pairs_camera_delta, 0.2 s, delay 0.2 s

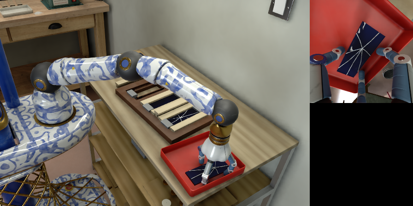R 187 228 938, -3 80 60, 48 54 -70, 83, tips 0 -53 147, 42 25 146, -41 25 146. Base. Camera 1592, 3 -80 -59

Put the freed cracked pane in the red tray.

position x=+0 y=+1 z=+1 rotation rx=+0.4 ry=-0.1 rz=+0.3 grip=+18 thumb thumb_x=+0 thumb_y=+1 thumb_z=+0 index index_x=+12 index_y=+4 index_z=+0 middle middle_x=-15 middle_y=+5 middle_z=+0 | base forward=+0 left=+0 turn_left=+0.0
